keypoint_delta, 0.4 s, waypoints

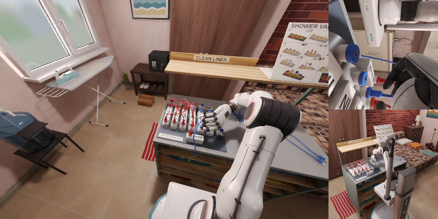R 247 575 472, -78 58 25, -38 -12 -92, 17, tips 24 39 155, 24 94 156, 8 62 105, -14 57 94, -31 56 85. Base. Head 14 43. Camera 1541, 0 69 73, 100 0 0

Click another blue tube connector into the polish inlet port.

R528480492498499496502501504t500499501i500500500m500500501r500500499l500500500 B499500500
